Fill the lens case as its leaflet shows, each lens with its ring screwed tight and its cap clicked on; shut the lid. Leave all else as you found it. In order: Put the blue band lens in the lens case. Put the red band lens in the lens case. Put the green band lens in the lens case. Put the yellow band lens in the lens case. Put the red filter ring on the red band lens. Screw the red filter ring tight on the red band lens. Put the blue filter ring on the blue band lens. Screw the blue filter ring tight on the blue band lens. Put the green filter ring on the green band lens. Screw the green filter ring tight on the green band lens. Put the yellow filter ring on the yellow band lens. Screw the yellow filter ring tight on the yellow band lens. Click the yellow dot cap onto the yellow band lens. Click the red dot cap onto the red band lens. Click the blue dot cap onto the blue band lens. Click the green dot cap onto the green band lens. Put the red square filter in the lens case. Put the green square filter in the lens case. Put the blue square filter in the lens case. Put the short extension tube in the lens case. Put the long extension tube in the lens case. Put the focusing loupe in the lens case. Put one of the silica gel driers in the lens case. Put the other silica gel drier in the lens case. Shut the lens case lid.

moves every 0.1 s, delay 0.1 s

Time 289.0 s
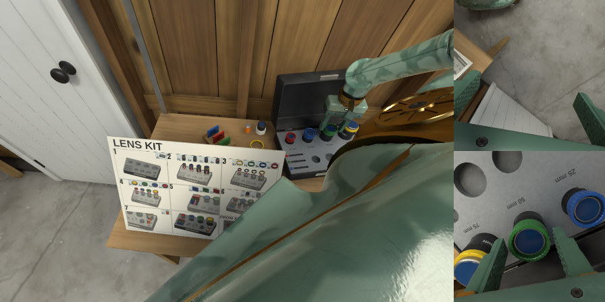C555 R594639373500600500400500493054e606532323 L397582249500600500409500458110e378544182 E458555

R500500500500440500500
R500500500500440500500
R500499500500440500500
R500499500500440501500
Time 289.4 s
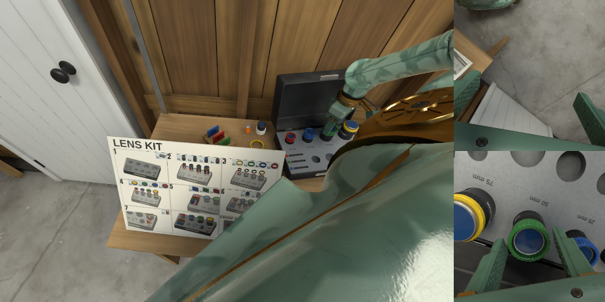C555 R594639373500600500441500419054e606533323 L397582249500600500409500458110e378544182 E458555

R500499499500439500500
R500500499500442500500
R500500500500455500500
R500500500500472500460
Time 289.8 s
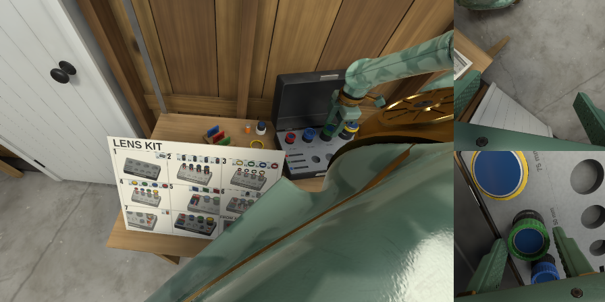C555 R594639373500600500516500401054e607533323 L397582249500600500409500458110e378544182 E458555

R500500500500486500460
R500500500500495500460
R500500500500500500490
R500500500500503500490
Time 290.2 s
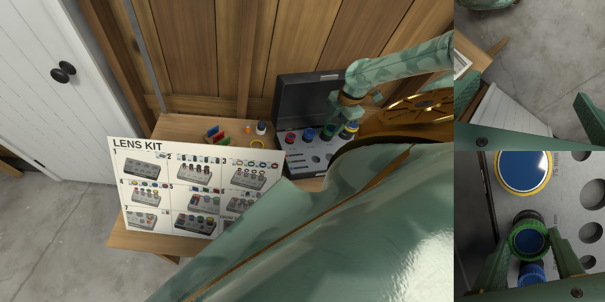C555 R594639373500600500528500404044e607533323 L397582249500600500409500458110e378544182 E458555

R500501500500514500490
R500502500500527500500
R500503500500543500500
R500503500500554500500e500503501
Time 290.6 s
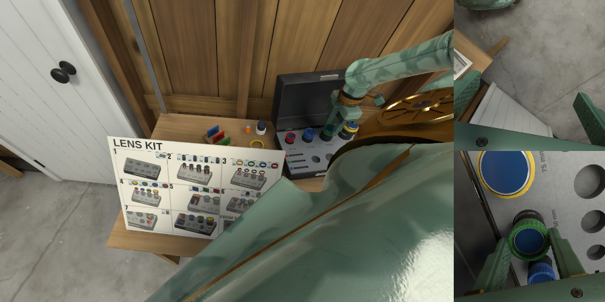C555 R594639373500600500492500400044e606533324 L397582249500600500409500458110e378544182 E458555

R500503500500560500500
R500503500500561500500
R500503500500561500500
R500503500499561500500
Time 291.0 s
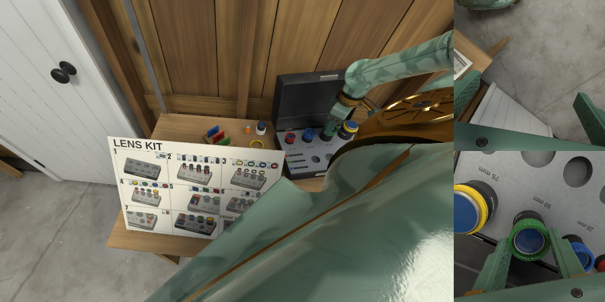C555 R594640373500600500419500441044e606533324 L397582249500600500409500458110e378544182 E458555

R500503500499561500500
R500503499500561500500
R500504499500561500500
R500504499500561500500
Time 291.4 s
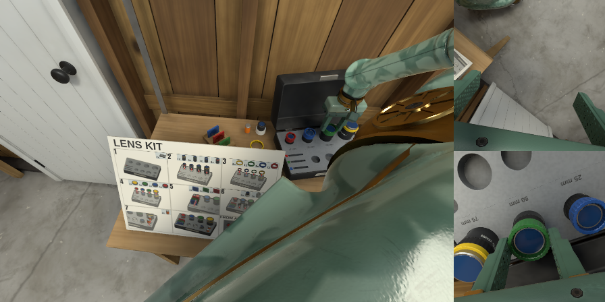C555 R594640373500600500403500524044e606532324 L397582249500600500409500458110e378544182 E458555

R499504499500561500500e500504501
R499504500500561500500
R499504500500561500500
R499504500500558500500
